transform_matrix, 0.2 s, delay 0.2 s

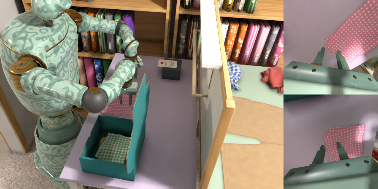R 440 -38 67, -3 1 -100, -100 -3 3, 38. L 431 165 68, 1 -2 -100, -82 -57 0, 38. Base. Camera 669 -945 944, -12 74 -66, 99 16 0
right matrix: 0.034 -0.999 -0.028 0.440 -0.999 -0.034 0.008 -0.038 -0.009 0.028 -1.000 0.067; gripper: 0.038
left matrix: 0.571 -0.821 0.007 0.431 -0.821 -0.571 -0.016 0.165 0.017 0.003 -1.000 0.068; gripper: 0.038
base: 0.000 0.000 0.000

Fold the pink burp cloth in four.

right matrix: 0.025 -0.999 -0.036 0.445 -1.000 -0.026 0.013 -0.036 -0.014 0.035 -0.999 0.059
left matrix: 0.766 -0.642 0.015 0.428 -0.642 -0.766 -0.014 0.170 0.021 0.000 -1.000 0.063
